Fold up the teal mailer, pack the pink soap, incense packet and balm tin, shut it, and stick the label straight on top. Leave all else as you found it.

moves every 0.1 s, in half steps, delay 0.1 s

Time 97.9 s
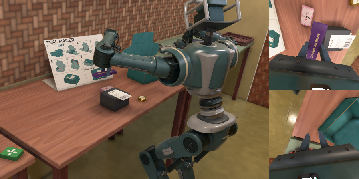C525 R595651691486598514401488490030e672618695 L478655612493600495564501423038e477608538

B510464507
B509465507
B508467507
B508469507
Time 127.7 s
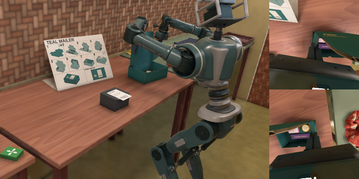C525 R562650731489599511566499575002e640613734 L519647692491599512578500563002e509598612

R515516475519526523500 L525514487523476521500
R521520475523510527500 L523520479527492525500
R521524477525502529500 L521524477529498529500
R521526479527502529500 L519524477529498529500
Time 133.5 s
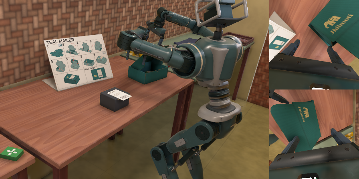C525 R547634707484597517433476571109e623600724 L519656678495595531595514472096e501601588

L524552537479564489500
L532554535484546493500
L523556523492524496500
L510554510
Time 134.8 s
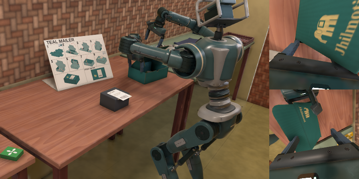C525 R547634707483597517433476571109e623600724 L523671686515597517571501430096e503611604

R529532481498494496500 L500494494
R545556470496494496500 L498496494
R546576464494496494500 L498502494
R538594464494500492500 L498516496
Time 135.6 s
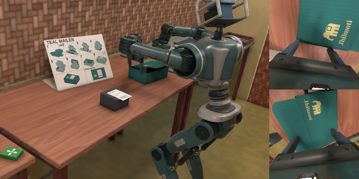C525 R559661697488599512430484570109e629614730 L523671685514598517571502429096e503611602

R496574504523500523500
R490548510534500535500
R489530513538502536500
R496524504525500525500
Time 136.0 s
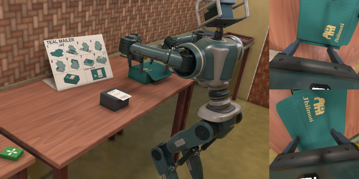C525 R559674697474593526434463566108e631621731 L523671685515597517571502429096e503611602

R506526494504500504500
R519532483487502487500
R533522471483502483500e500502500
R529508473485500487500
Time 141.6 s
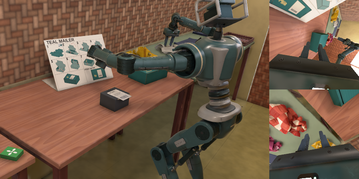C525 R584649762494598516406500465035e659611736 L483656656543551574533415540028e504621554

L482494421496442456500
L487496437498454466500
L492498454499468476500
R500502500 L497500474499482486500
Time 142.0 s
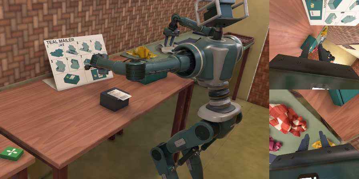C525 R585649762494598517406500465035e659611736 L479655639524542588487412545028e514620535

L499500488
hold
hold
hold
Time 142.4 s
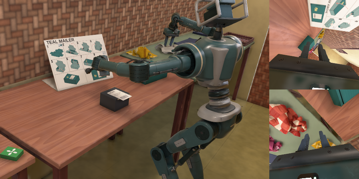C525 R585649762494598517406500465035e659611736 L479655636519540589478413544028e517619531

B500499501
B497498508
B491497521
L500500498 B483495537
B477492551
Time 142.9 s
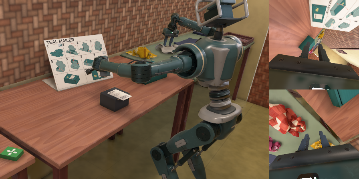C525 R582649760493598516407500463035e657611736 L480655632517541590477413544028e521619528

B473489562
B470488568
B469488571
B469488572
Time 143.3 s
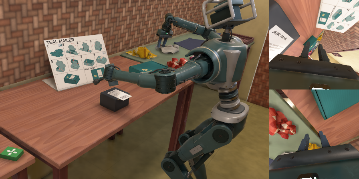C525 R568649745491598515415500447035e646611735 L489655601501541591470413539028e547619506

B471488568
B474490559
B479492550
B485494536
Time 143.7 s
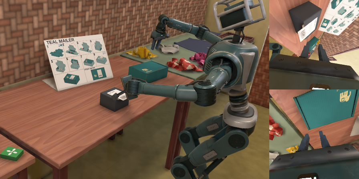C525 R554649725488598513427500431035e633611731 L506655567483540590463413532028e583619486

B491496521
hold
hold
hold
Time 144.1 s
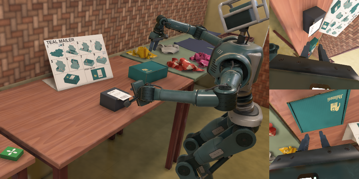C525 R551649717487598512433500426035e628611729 L514655557476540588460413529028e596619481

hold
hold
L502522510509502512500
L503546520519506523500
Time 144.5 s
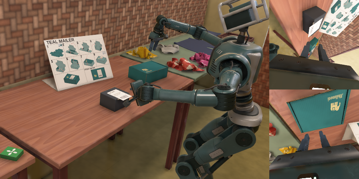C525 R551649717487598512432500426035e629611729 L514655557476540588460413529028e596619481

L497564532523506529500
L490564540523504529500
L486550545517502519500
L484530541508502510500
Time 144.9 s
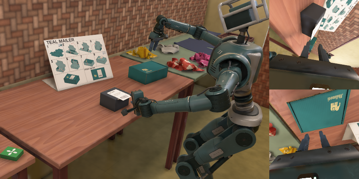C525 R551649717487598512433500426035e629611729 L513667563474522594479404517028e590623484

L482512535502500504500
L481506531
L481504531
L479502529500500500472
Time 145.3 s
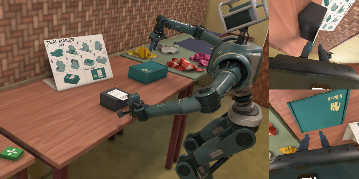C525 R551649717487598512433500426035e629611729 L509671571474517595483402513028e583627489

L487502517
L496500506
hold
hold
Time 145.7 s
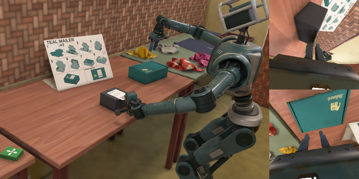C525 R551649717487598512433500426035e629611729 L507671575474517595483402513005e580628491

hold
L502502498
L506488494
L512470489
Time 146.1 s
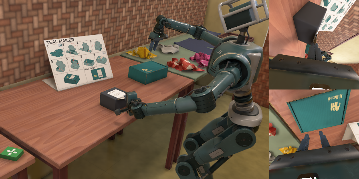C525 R551649717487598512433500426035e629611729 L507671575474517595483402513000e580628491

L513448481
L511440479
L511444485
L512454501
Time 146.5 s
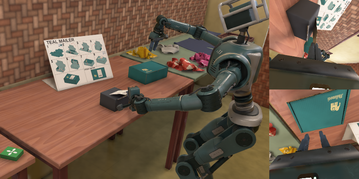C525 R551649717487598512433500426035e629611729 L509662572473517595483402513000e585624487

L520472545500502500500
L530490587
L537500612500502502500
L539502620502502502500e457510530
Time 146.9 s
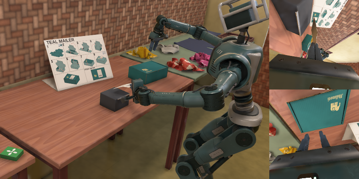C525 R551649717487598512432500426035e629611729 L513655581474518595483402513000e586623487

L540500622
L540500622500502502500
L541502620
L541500620500502500500
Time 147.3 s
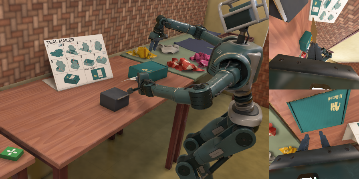C525 R551649717487598512433500426035e629611729 L522655607475517595484402513000e576626494

L541500620502502500500
L541500620
L543500620500502502500
L543500618500502502500
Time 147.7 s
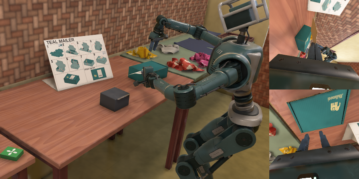C525 R551649717487598512432500426035e629611729 L531656633477516596485402513000e565634509

L545500618
L545502618502502500500
L547500618
L547502616500502502500
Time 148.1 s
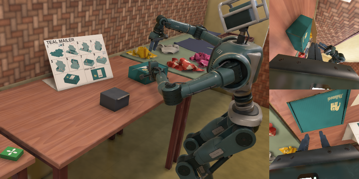C525 R551649717487598512433500426035e629611729 L540655659478515596486402512000e556642531

L547502616500502502500
L547502616
L547502614502502500500
L547502608
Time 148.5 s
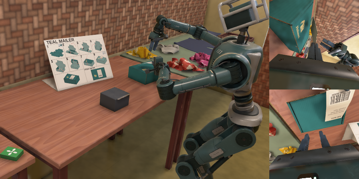C525 R551649717487598512432500426035e629611729 L550656684479515597487402512000e555648556

L538502586500502502500
L527502563
L511502532
L505502514
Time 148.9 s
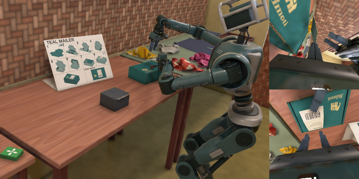C525 R551649717487598512432500426035e629611729 L559656704481514597488401512000e560650576

hold
hold
hold
hold
R488532501 L493514484500498500500
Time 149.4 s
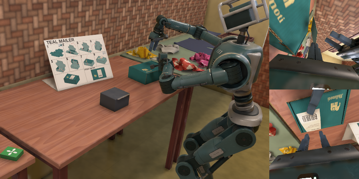C525 R551649717487598512433500426035e629611729 L559656705481514597488401512000e560650577

R478566499500502500500 L491530470500496500500
R480584499 L493538474
R488580499 L501534486
R494570500 L506532494
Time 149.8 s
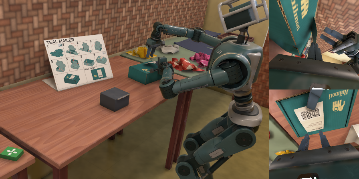C525 R547662717487598512432500427035e627615728 L558662701479514597487401512000e561654573

R498558500 L506532496
R498544500 L504520498
R500534500 L502506500500500500515
R500520500 L500496500
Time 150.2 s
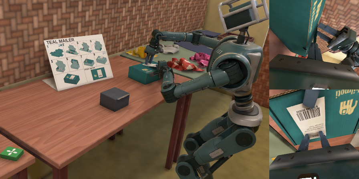C525 R547674717487598512432500427035e627621728 L559667700479514597488401512000e564659572

L504492496
R500516500498500498500 L519490481
L542492462500500498525
R500516502 L552490448
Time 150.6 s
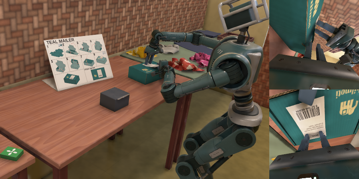C525 R547674717487598512432500427035e626621728 L562666697479514597487401512019e564659571

R500514502 L554484450500500500500
R500498502 L550474454
R504484500 L544472460
R515474487 L527480475
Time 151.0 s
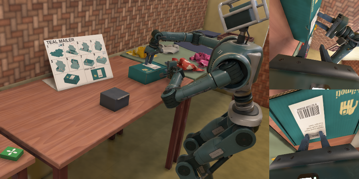C525 R547673717488599512432500427035e626621728 L573662687479514597487402512040e564662562

R527478475
R531498471
R529518473
R519530481
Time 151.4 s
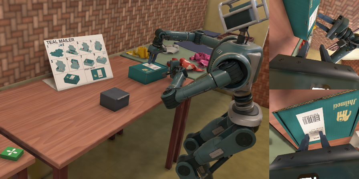C525 R552671712487598512432500427035e630620730 L576660684479514597487402512040e563662561

R506532494
R500520500
R500512502
R500498500
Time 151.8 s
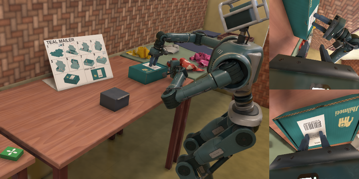C525 R554674711487598512432500427035e631621730 L576660684479514597487401512040e563662561

R502482498
R513472487
R525476477
R533500471
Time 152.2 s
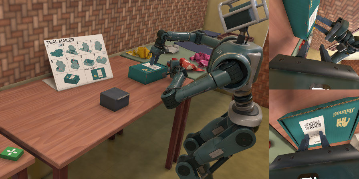C525 R556670709487598512432500427035e631620731 L576660684479514597487402512040e563662561

R531520473
R519532483
R506532494
hold
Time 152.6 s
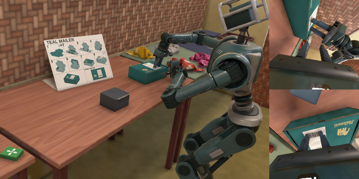C525 R561674704487598512432500427035e634621732 L576660685479514597487402512040e563662561

R500508500
R500486500
R498458500500500498535
R492424502500500500500
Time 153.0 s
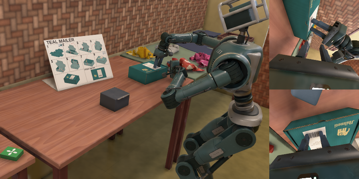C525 R561672704488599512432500427035e634621732 L576660685479514597487402512040e563662561

R488412503
R480416503
R478432505
R484458503
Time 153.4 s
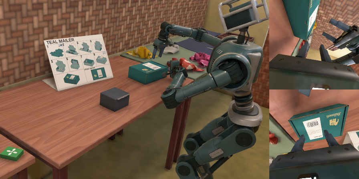C525 R557655705487599512432500427070e631615730 L576660685479514597487402512040e563662561

hold
hold
hold
hold
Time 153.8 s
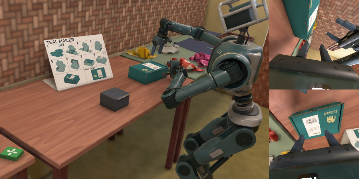C525 R556651705488599512432500427070e629613729 L576660685479514597487402512040e563662561

hold
hold
hold
hold
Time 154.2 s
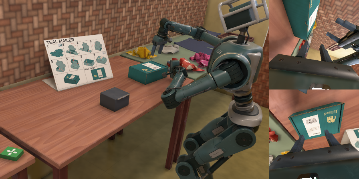C525 R556651705488598512432500427070e629613729 L576660685479514597487402512040e563662561

hold
hold
hold
hold
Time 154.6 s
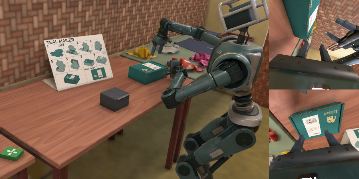C525 R556651705488598512432500427070e629613729 L576660685479514597487402512040e563662561

done
